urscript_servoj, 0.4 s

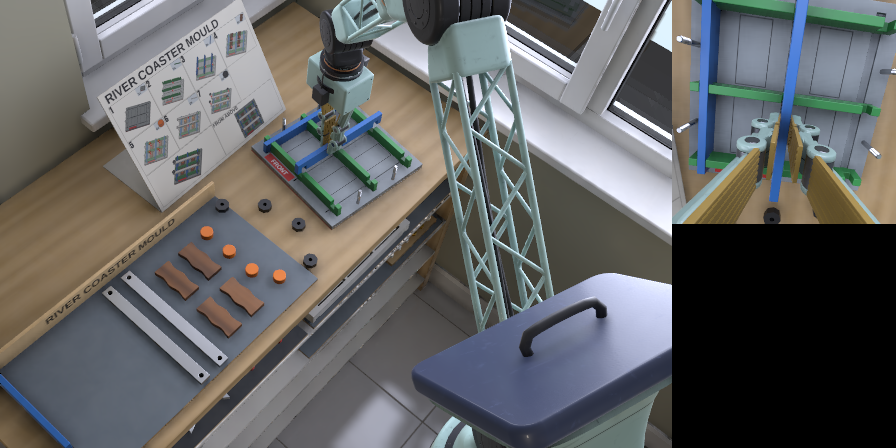R joints 29 45 98 1 37 68, 738 -393 892, 0 1 -100, -99 14 0, 11. Torso joints 121. Camera 72 567 2289, 30 -47 -83, -76 -65 9
servoj([0.5089, 0.7828, 1.7109, 0.0091, 0.6484, 1.1934])
rq_move(239)
set_torso([0.121])

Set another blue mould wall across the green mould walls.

servoj([0.5083, 0.7949, 1.7138, 0.0081, 0.6328, 1.1945])
rq_move(255)
